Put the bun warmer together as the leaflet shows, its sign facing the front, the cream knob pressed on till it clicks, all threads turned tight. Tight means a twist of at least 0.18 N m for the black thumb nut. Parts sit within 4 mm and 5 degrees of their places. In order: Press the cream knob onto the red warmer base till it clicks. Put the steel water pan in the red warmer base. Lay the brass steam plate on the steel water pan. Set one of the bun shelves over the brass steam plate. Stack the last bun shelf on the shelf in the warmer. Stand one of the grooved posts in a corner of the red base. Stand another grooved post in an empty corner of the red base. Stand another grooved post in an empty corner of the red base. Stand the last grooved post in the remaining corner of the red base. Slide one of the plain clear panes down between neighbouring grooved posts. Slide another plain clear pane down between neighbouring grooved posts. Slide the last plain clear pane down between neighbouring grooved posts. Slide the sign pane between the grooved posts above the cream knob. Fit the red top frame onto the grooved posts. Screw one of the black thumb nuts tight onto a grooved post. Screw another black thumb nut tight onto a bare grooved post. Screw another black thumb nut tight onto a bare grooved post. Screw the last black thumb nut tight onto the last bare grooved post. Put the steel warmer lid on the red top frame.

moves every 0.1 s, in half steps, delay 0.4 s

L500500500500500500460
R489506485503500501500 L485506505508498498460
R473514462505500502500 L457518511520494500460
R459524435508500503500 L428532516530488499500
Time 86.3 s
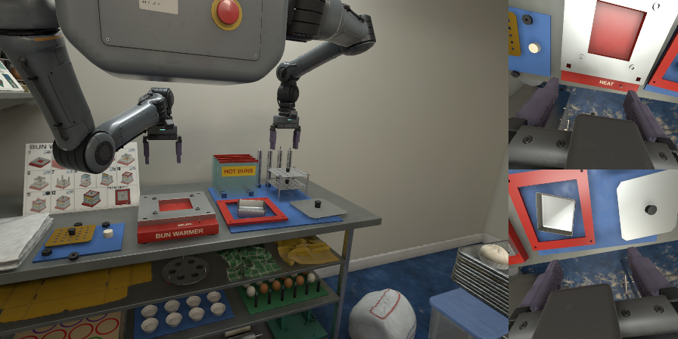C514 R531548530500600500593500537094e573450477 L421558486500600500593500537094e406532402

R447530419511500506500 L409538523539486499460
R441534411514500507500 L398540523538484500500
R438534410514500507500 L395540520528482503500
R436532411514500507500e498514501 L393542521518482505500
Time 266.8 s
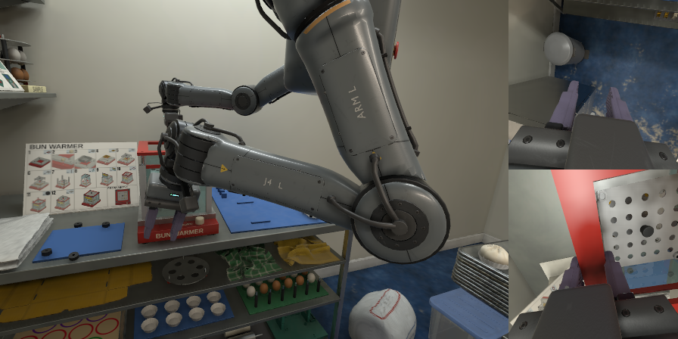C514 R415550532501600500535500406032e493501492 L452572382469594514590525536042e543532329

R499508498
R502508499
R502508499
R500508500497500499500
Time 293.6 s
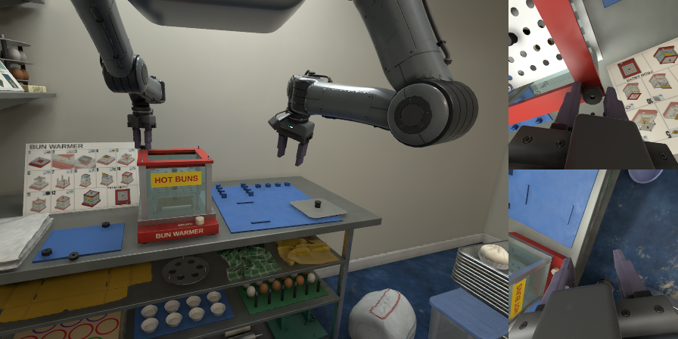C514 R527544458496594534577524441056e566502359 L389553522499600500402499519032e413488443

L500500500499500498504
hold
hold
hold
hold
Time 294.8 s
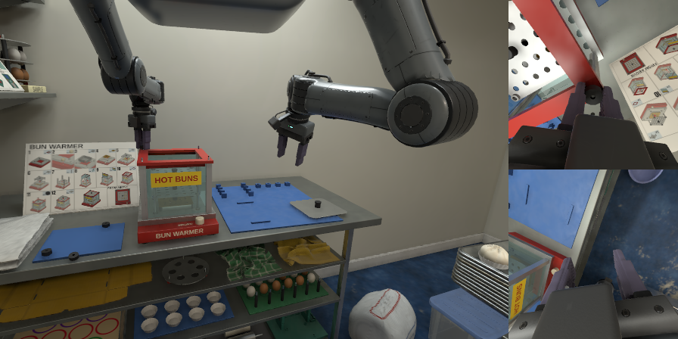C514 R527544458496594534577524441056e566502359 L389553522499600499410500543025e412489442

L500500500500612500500
L498500501499612498500
L498500501499612498500
L500500500500612500500
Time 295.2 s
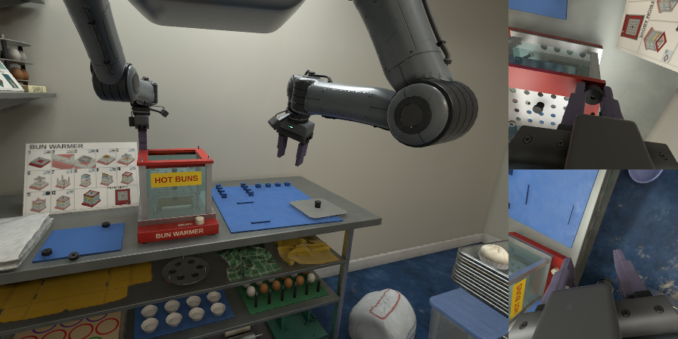C514 R527544458496594534577524441056e566502359 L389553522499600500474500597025e409493436

L500500500500612500500
L500500500500612500500
L500500500498612501500
L500500500498612501500
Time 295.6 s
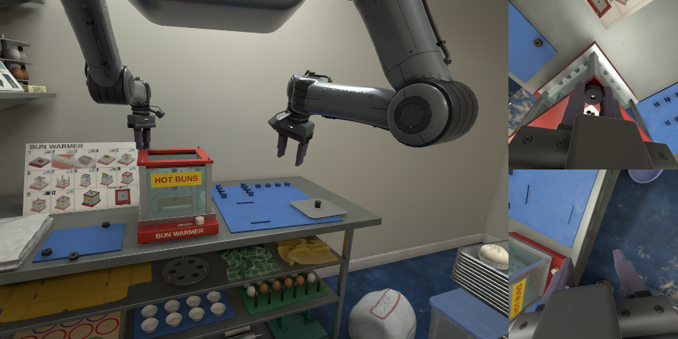C514 R527544458496594534577524441056e566502359 L389553522500600500557500582025e407495434

L498500501500612500500e480484514
L500500500500612500500
L500500500500612500500
L500500500498612501500
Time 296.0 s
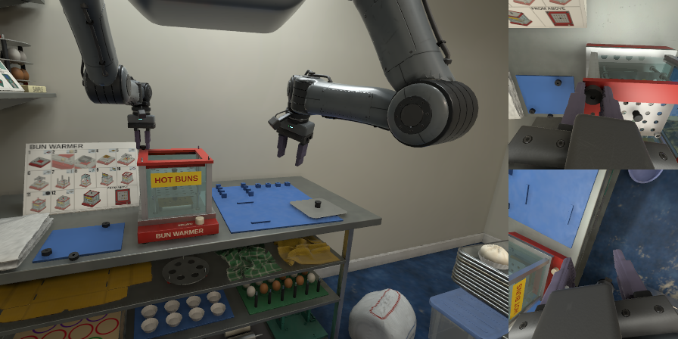C514 R527544458496594534577524441056e566502359 L389553522500600500599500510025e405495434

L500500500498612501500
L500500500500612500500
L500500500500612500500
L500500500500612500500
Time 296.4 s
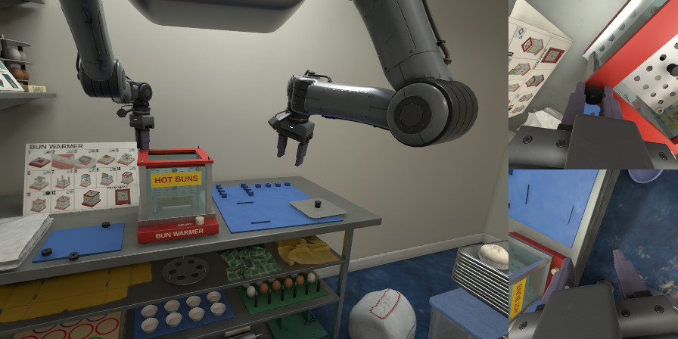C514 R527544458496594534577524441056e566502359 L389553522500600500572500431024e401491437

L500500500500612500500
L500500500499610498500
L500500500499610498500
L500500500500612500500
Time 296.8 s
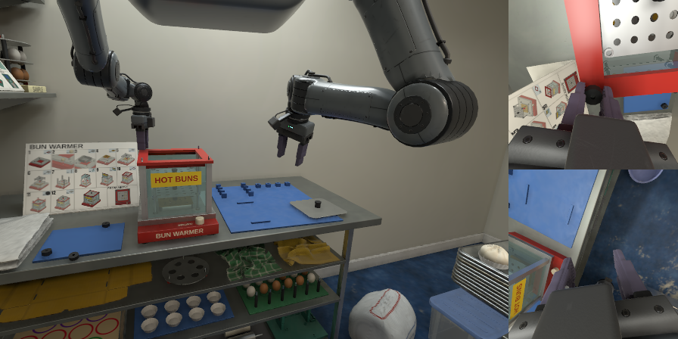C514 R527544458496594534577524441056e566502359 L389553522499600500494500400024e395485441

L502500499500612500500
L500500500500612500500e495484509
L500500500500614500500
L500500500500614500500
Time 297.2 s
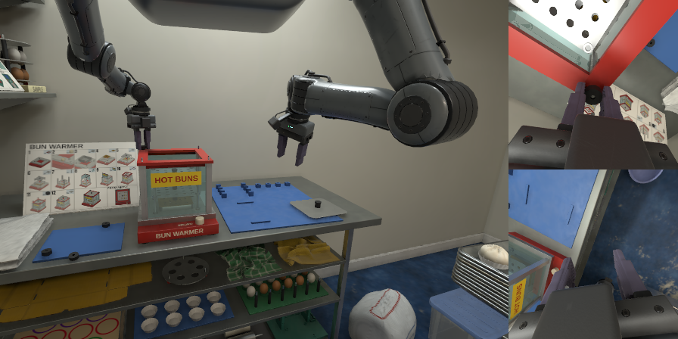C514 R527544458496594534577524441056e566502359 L389553522500600500421500439024e390477446

L500500500500612500500
L500500500500604500510
L500500500500564500500
L500500500500522500500
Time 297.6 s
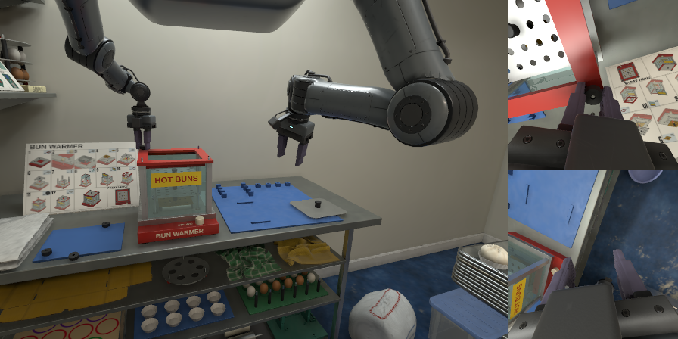C514 R527544458496594534577524441056e566502359 L389553522500600500402500520024e388473448

hold
L500500500500492500500
L500500500500454500500
L500500500500416500500
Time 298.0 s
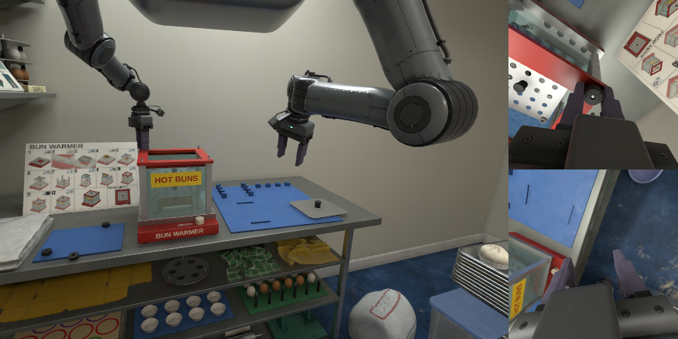C514 R527544458496594534577524441056e566502359 L389553522500600500431500573034e387469450

L500500500500398500500e505520491
L500500500501396502500
L500502500501396502500
L501500502500394500500
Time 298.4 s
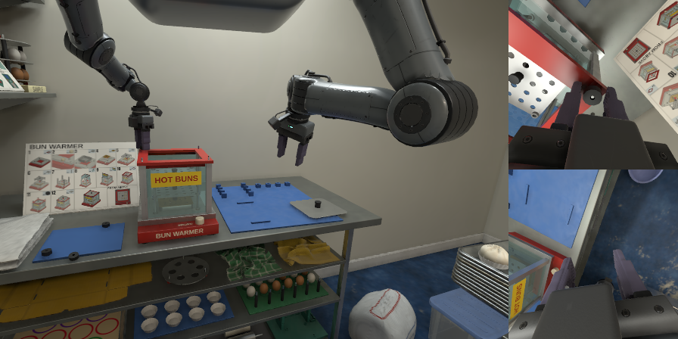C514 R527544458496594534577524441056e566502359 L389553522500600500416500555034e387470449

L500500500500394500500
L500500500500396500500e511526486
L500500500500396500500
L502500499500396500500
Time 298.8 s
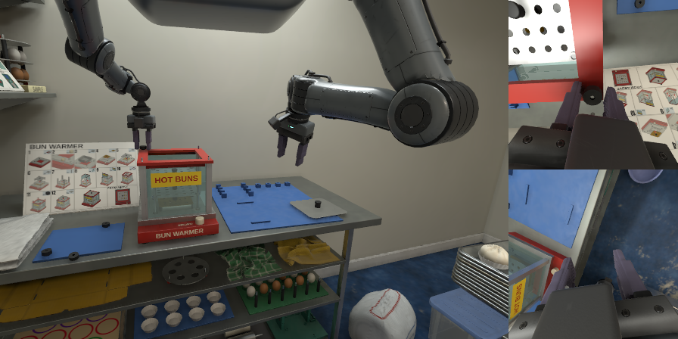C514 R527544458496594534577524441056e566502359 L389553522500600500402500478034e388474447

L500500500501396502500
L500502500501394502500
L500500500500396500500
L500500500500396500500e527534478
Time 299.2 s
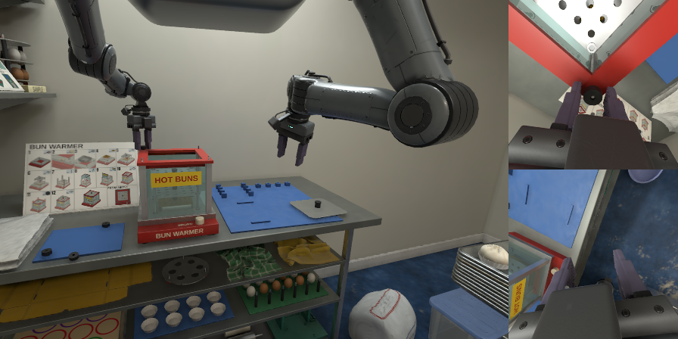C514 R527544458496594533577524441056e566502359 L389553522500600500448500415034e391479445

L500500500500396500500
L502502499500396500500
L498500501501396502500
L500500500501404502485
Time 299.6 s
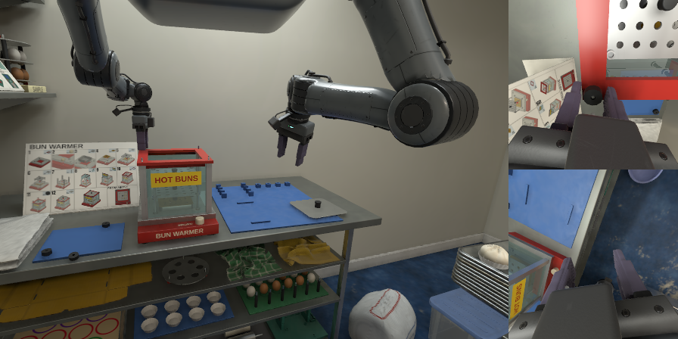C514 R527544458496594534577524441056e567502360 L389553522500600500526500403034e395484442

L500500500501440502500
hold
L500500500500498500500
hold
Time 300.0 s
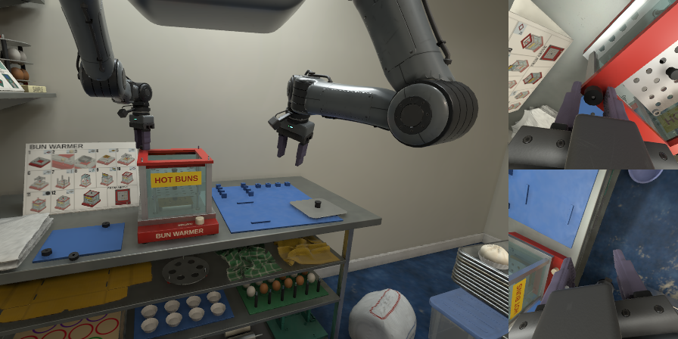C514 R527544458496594534577524441056e567502360 L389553522500600500587500451034e401491437

hold
L500500500500502500494
hold
hold
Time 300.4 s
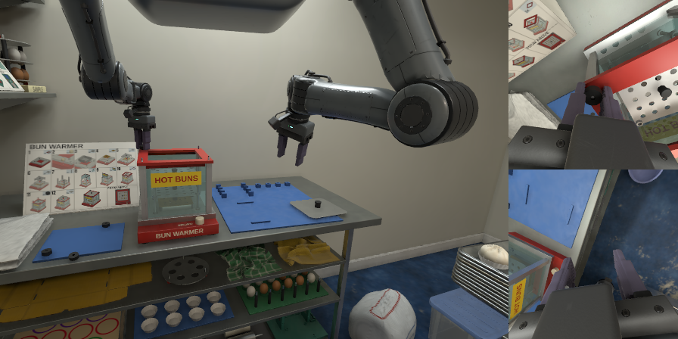C514 R527544458496594534577524441056e566502359 L389553522500600500595500467024e402493436

L500500500500546500500
L501500502500594500500
L501500502499610498500
L500500500500610500500
L500500500500608500500
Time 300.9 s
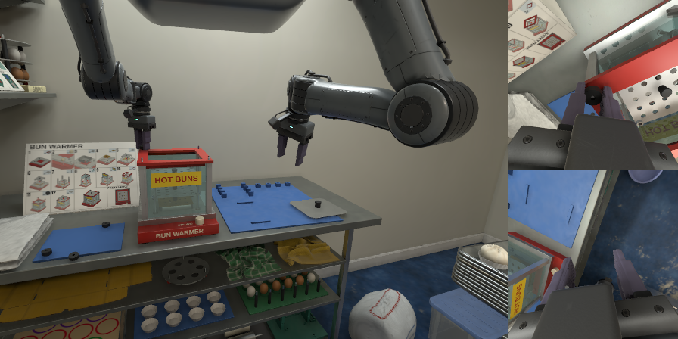C514 R527544458496594534577524441056e566502359 L389553522499600500593500462024e402493436

L500500500500608500500
L500500500500610500500
L500500500500610500500
L500500500500610500500
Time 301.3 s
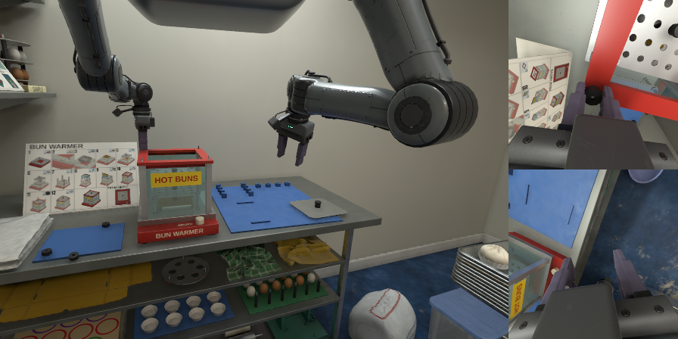C514 R527544458496594534577524441056e566502359 L389553522499600500534500406024e398488439

L500500500500608500500
L500500500498608501500
L500500500498610501500
L500500500500610500500
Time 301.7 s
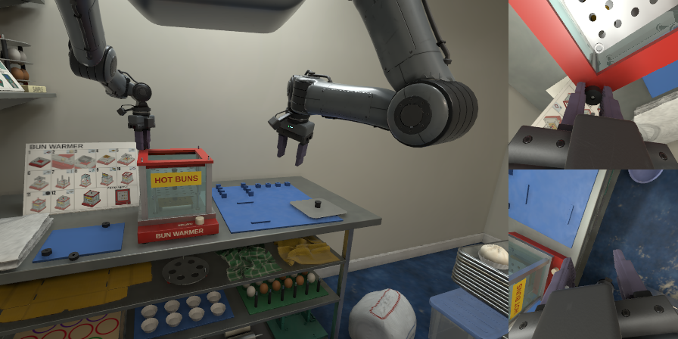C514 R527544458496594534577524441056e566502359 L389553522500600500453500412024e392480444

L500500500500610500500e496486506
L500500500500610500500
L500500500500610500500
L500500500500610500500
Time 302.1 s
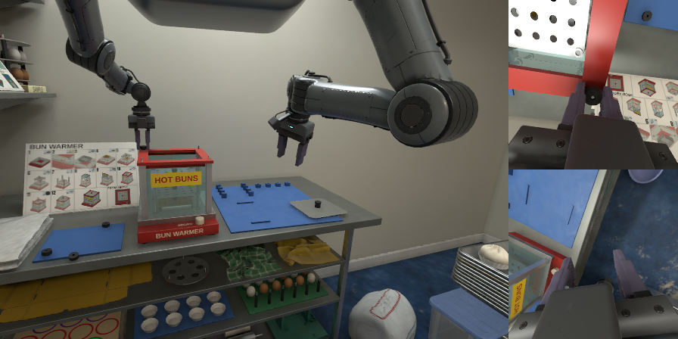C514 R527544458496594534577524441056e566502359 L389553522500600500403500477024e389474447

L500500500500602500510
L500500500500564500500
L500500500500522500500
hold
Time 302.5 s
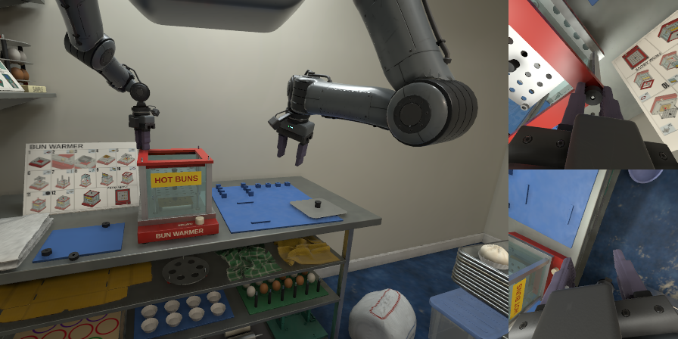C514 R527544458496594534577524441056e566502359 L389553522500600500418500557024e388471449

hold
hold
L501500502500492500500
L501500502500454500500
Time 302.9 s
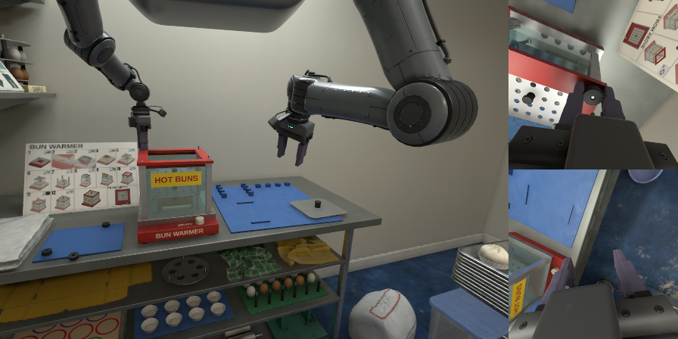C514 R527544458496594534577524441056e566502359 L389554522500600500446500584034e387468450

L500500500500412500500e503516492
L500500500500394500500
L499502498500392500500
L500500500501392502500
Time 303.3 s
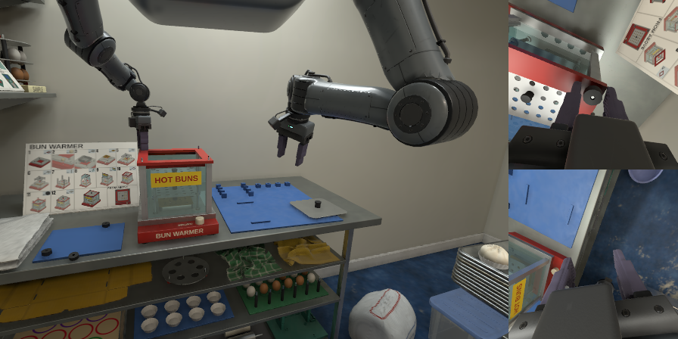C514 R527544458496594534577524441056e566502359 L389554522500600500440500580034e387468450

L500500500500392500500
L501500502500392500500e508522489
L500500500500392500500
L501502497500392500500
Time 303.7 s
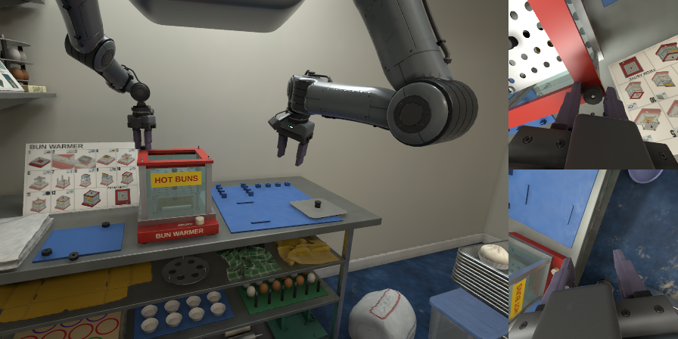C514 R527544458496594534577524441056e566502359 L389553522500600500401500513034e388471448

L498500501500392500500
L501500502500392500500
L500500500501390502500e522534481
L500500500501392502500
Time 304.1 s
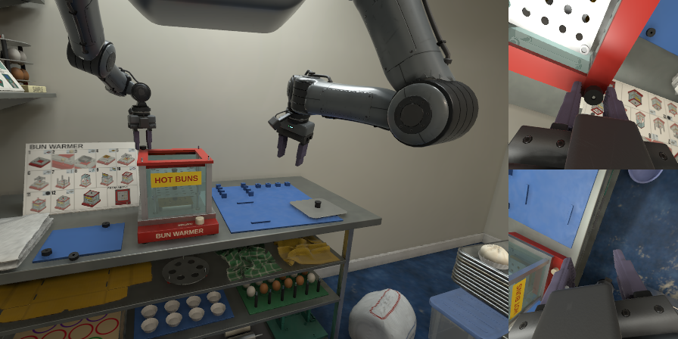C514 R527544458496594534577524441056e566502359 L389553522500600500424500436034e390476446

L502502499500392500500
L500500500500392500500
L499500498500394500500
L500500500500392500500
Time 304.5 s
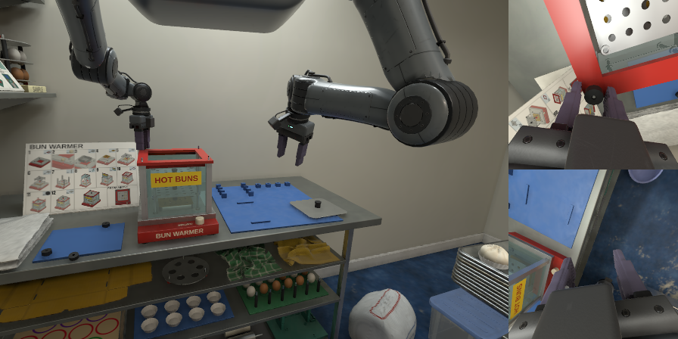C514 R527544458496594534577524441056e566502359 L389553522500600500497500400034e393482443

L500500500501392502500
L501500502501392502500
L500502500500400500485
L500500500500440500500
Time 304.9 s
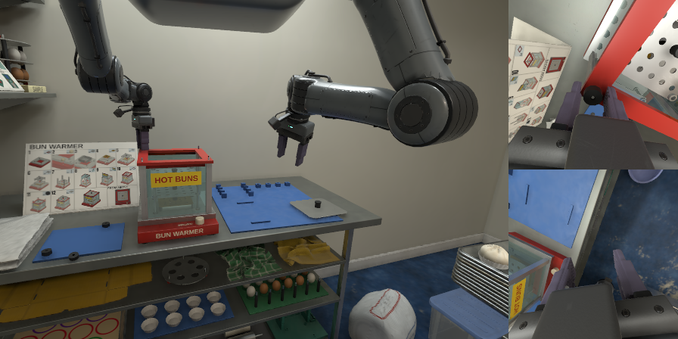C514 R527544458496594533577524441056e566502359 L389553522500600500571500430034e398489439

L500500500500480500500
hold
hold
hold
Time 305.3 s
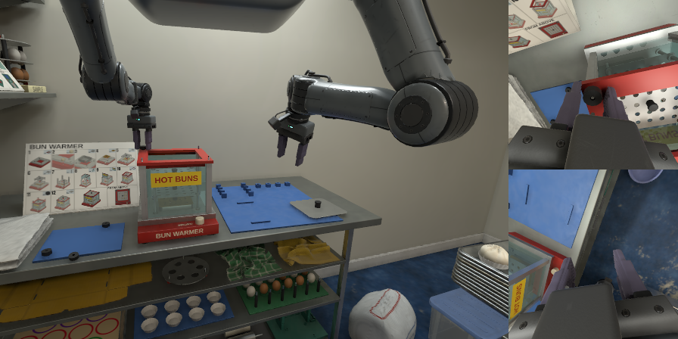C514 R527544458496594534577524441056e566502359 L389554522500600500600500499034e403493435

L500500500501500502494
hold
L498500501500500500500
hold
hold
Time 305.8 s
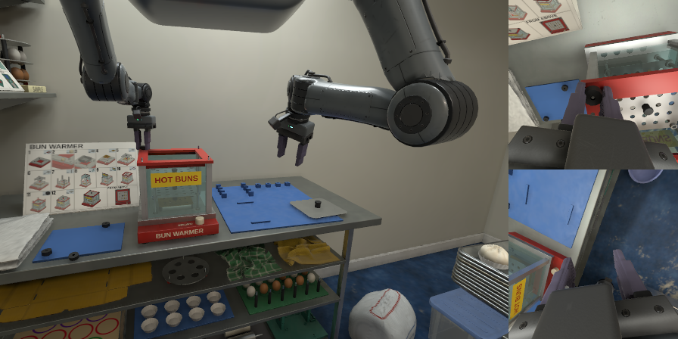C514 R527544458496594534577524441056e566502359 L389554522500600499600500502024e404493435

L500500500
hold
L500500500500526500500
L500498500500574500500
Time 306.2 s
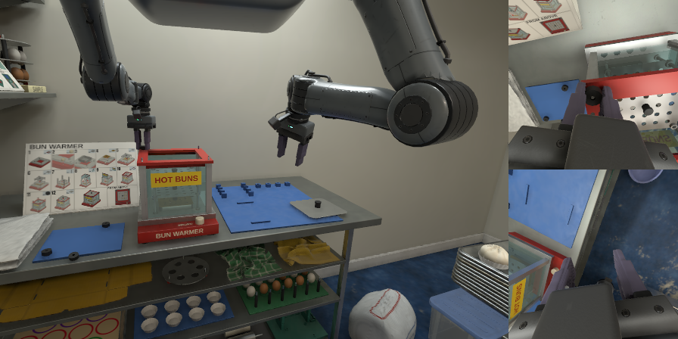C514 R527544458496594534577524441056e566502359 L389554522500600499600500502023e403493435

L498498501500606500500
L498498501500616500500
L501498502500616500500
L501498502500614500500
L501498502500614500500
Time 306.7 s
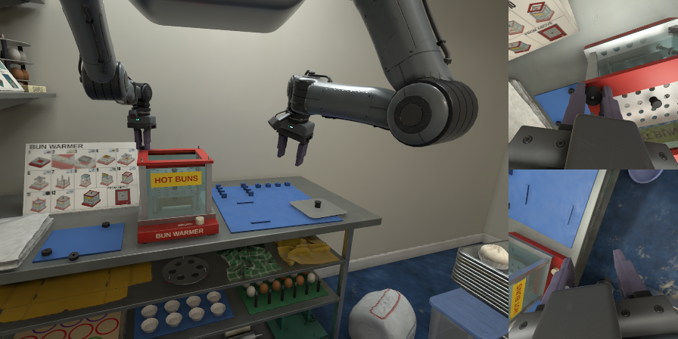C514 R527544458496594534577524441056e566502359 L389554522500600500597500476023e402492436

L500498500500616500500
L500498500500616500500
L501498502500614500500
L501498502500614500500
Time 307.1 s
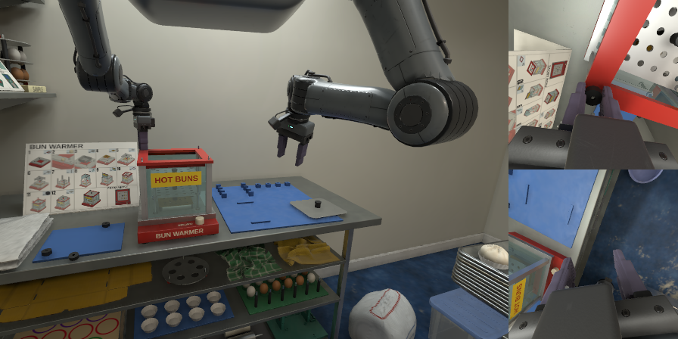C514 R527544458496594534577524441056e566502359 L389554522500600499543500410023e397487440

L501498502500618500500
L501498502499618498500e491478513
L501498502499618498500
L500498500500592500500
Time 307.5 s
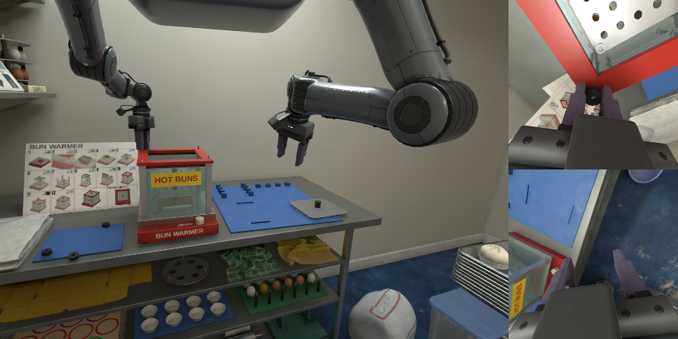C514 R527544458496594534577524441056e566502359 L389554522499600500458500409024e391479444

L501498502500546500500
hold
L500500500500502500500
hold
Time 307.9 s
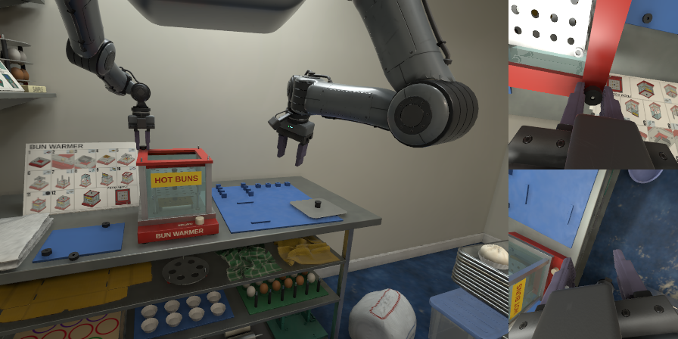C514 R527544458496594534577524441056e567502359 L389554522500600499403500474026e389474447

L500498500500526500500
L502498499500572500500
L501498502500578500500
L501498502500544500500
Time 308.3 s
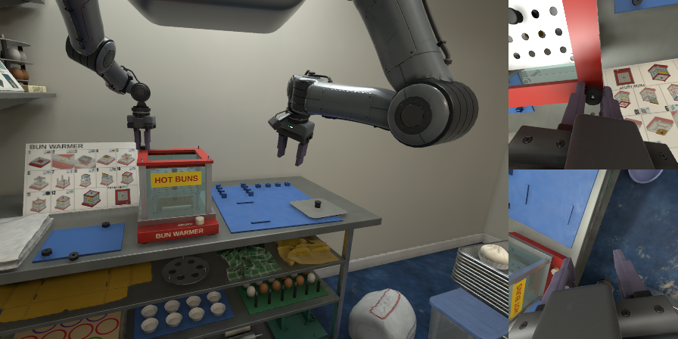C514 R527544458496594534577524441056e567502360 L389554522500600499400500495024e388473448

L502498499500514500504
hold
hold
hold
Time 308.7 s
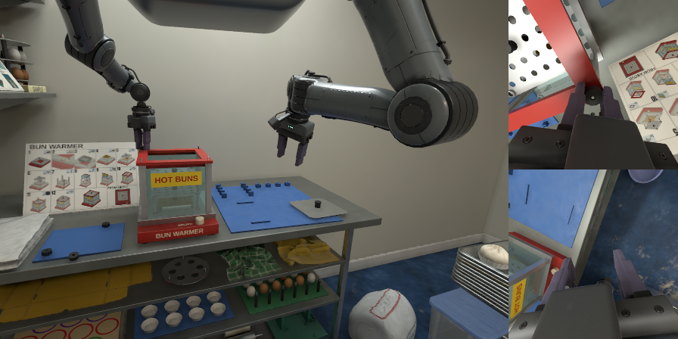C514 R527544458496594534577524441056e567502360 L389554522500600500405500532025e388471449

hold
hold
hold
L500500500500500500517
hold
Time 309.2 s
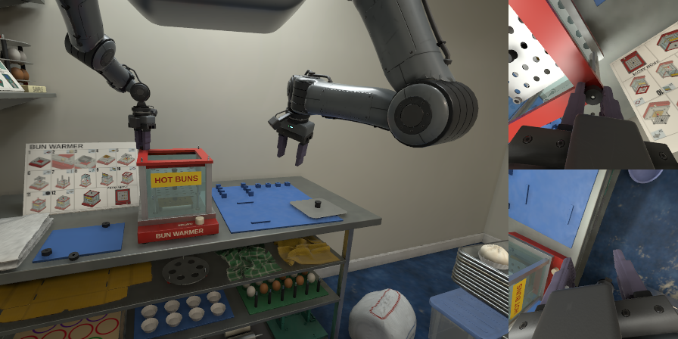C514 R527544458496594534577524441056e567502360 L389554522499600500407500537025e388471449

L500500500
hold
L496486500500498500500
L489464501502494499500
L474458501506476499500
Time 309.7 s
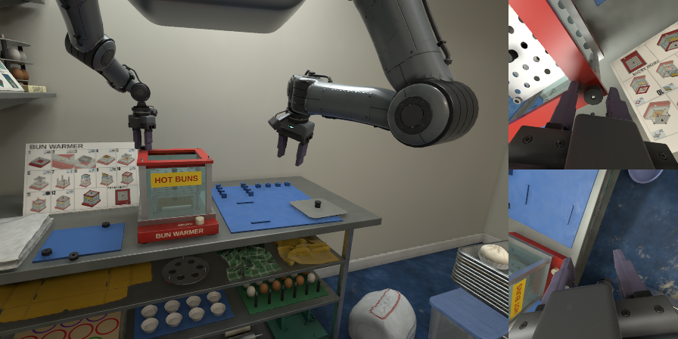C514 R527544458496594534577524441056e567502359 L389554522500600500407500537042e388471449

L458474500513450499500
L446494497516432497500
L441502497516426497500e470542450
L445506495518426496500
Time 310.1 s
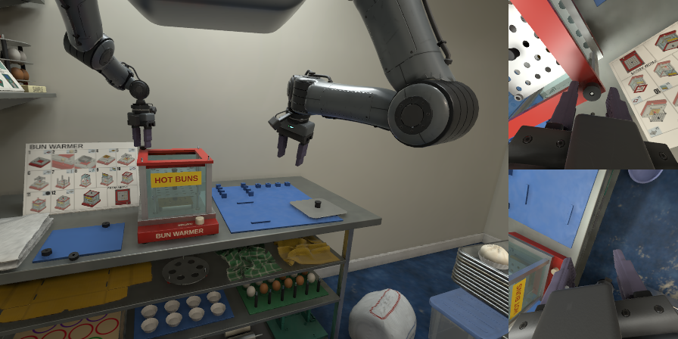C514 R527544458496594534577524441056e566502359 L388550522500600500406500535042e386470449

L453510493519426493500
L457514489518426492500
L461514487520428491500
L465514481519428489500
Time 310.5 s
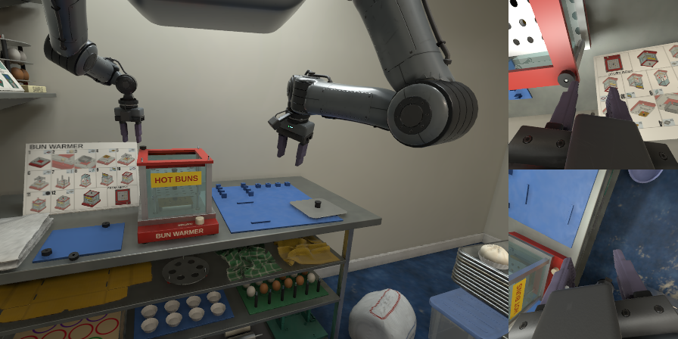C514 R527544458496594534577524441056e566502359 L377547522499599511401500489042e379477440

L468514479520428486500e503548437
L475516479519428484500
L478518473514428482500
L479514470511428482500
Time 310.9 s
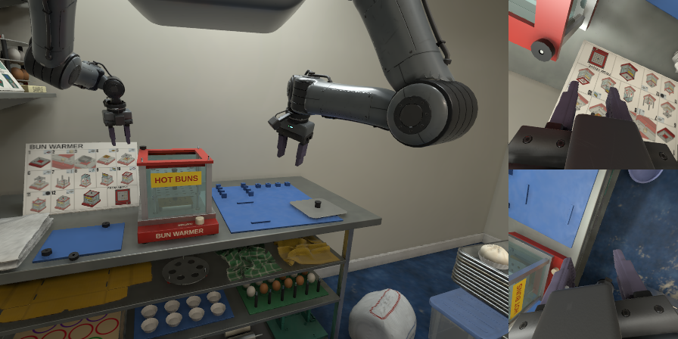C514 R527544458496594533577524441056e566502359 L367549520495597524422511438042e375486428

L483514468510428480500
L488518466510428478500
L491518462508426479500e543534464
L493518461508428479500
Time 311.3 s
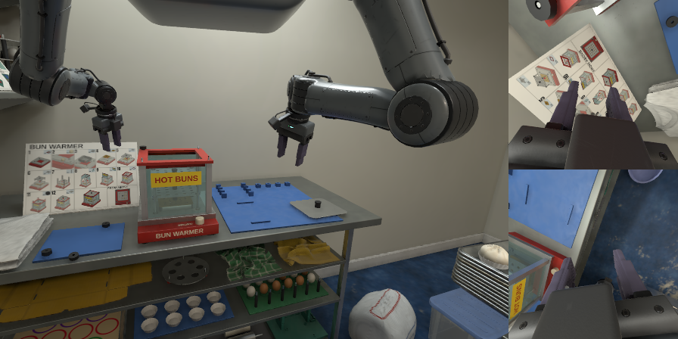C514 R527544458496594533577524441056e566502359 L361553515490594532468527409042e376496415

L495518460510428478500
L495518460510428478500
L498518459510428478500
L499520456508428479500
